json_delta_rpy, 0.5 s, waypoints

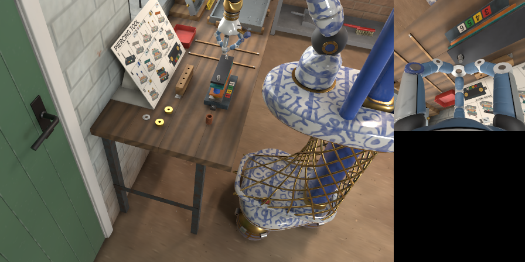R 413 -118 924, 1 0 -100, 86 50 1, 23, tips 0 -21 132, 17 9 132, -16 10 132. Base. Camera 231 1048 1745, 15 -64 -75, -96 -29 5

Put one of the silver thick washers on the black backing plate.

{"arm": {"position": {"x": -4.9, "y": 5.7, "z": -10.4}, "rotation": {"roll": 0.5, "pitch": 0.1, "yaw": 0.1}, "grip": 0.06, "thumb": {"thumb_x": 0.0, "thumb_y": 2.8, "thumb_z": -1.4}, "index": {"index_x": -3.6, "index_y": -1.5, "index_z": -2.2}, "middle": {"middle_x": 3.5, "middle_y": -1.7, "middle_z": -2.1}}, "base": {"forward": 0.1, "left": -0.1, "turn_left": 0.0}}
